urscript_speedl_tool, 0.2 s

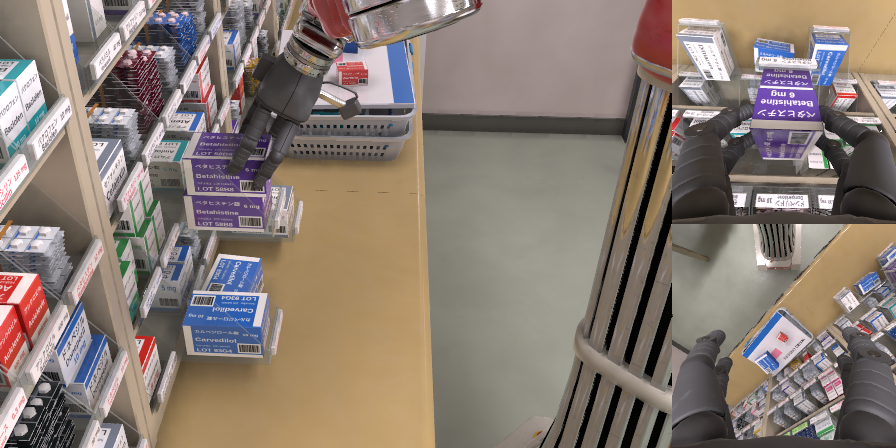R 155 164 1285, 0 100 0, -76 0 -66, 126, tips 18 -74 147, 18 74 147, -18 74 147, -18 -74 147. L -113 517 881, -48 87 3, -5 1 -100, 65, tips 18 43 146, 18 -38 146, -18 -39 146, -18 42 147. Camera 806, 0 58 81, 100 1 0

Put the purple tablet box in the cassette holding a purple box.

speedl(in_tool([0.000, 0.000, 0.000, 0.00, 0.00, 0.00]), a=5) # right
rq_move(0) # right
set_thumb([0.000, 0.000, 0.000]) # right
set_index([0.000, 0.000, 0.000]) # right
set_middle([0.000, 0.000, 0.000]) # right
set_ring([0.000, 0.000, 0.000]) # right
speedl(in_tool([0.005, 0.002, 0.003, 0.00, 0.00, 0.00]), a=5) # left
rq_move(121) # left
set_thumb([0.000, 0.015, 0.000]) # left
set_index([0.000, -0.033, 0.002]) # left
set_middle([0.000, -0.035, 0.003]) # left
set_ring([0.000, 0.045, 0.003]) # left
